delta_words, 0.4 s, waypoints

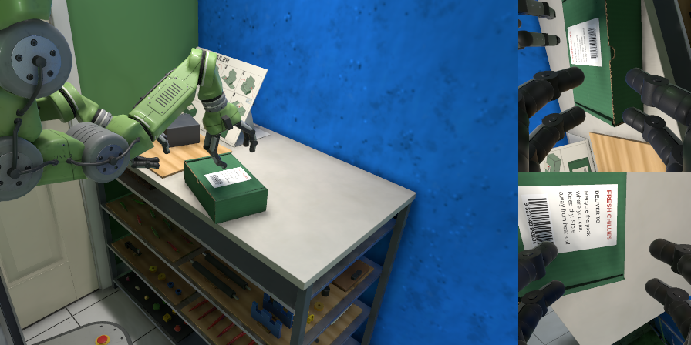R -36 480 953, 32 93 18, 82 -37 44, 71, tips 18 -44 147, 18 43 146, -18 43 147, -18 -43 147. L -232 489 936, 80 58 16, -55 81 -19, 32, tips 19 24 146, 18 -24 146, -18 -24 146, -18 24 147. Base. Camera 1459, 3 49 87, 100 -6 0

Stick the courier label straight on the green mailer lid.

R right 2 down 1 away 1 tipaway 0 open 1t500500500i500501500m500500500r500500500 L right 1 down 1 away 1 tipaway 0 open 1t500500500i500500500m500500500r500499499 B500500500
